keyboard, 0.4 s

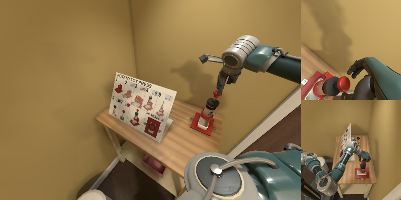R 342 291 431, 12 99 -7, 51 0 86, 44, tips 15 16 124, 24 75 125, 6 74 126, -10 42 58, -22 41 53. Base. Camera 563, 0 64 77, 100 0 0

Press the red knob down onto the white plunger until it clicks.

> d1 r5 s1 i3 j5 middle 1 0 -1 ring 0 0 4 little 0 -1 4
